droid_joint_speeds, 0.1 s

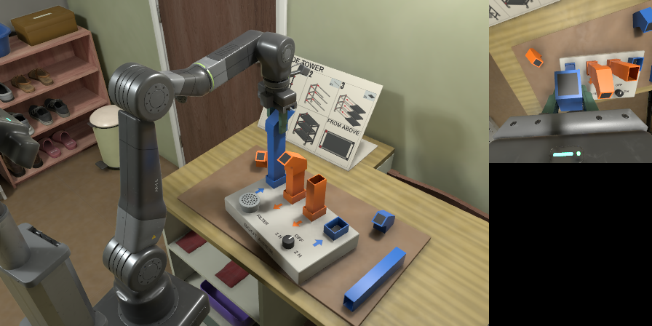R joints 9 23 63 0 93 14, 530 -143 278, 1 0 -100, -39 -92 0, 37. Torso joints 393. Base. Camera -361 -626 956, 65 44 -62, 53 -85 -5

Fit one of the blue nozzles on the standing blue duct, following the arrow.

[0.00, -0.03, -0.18, 0.00, 0.20, 0.00, 0.53, 0.001, 0.000, 0.000, 0.00]
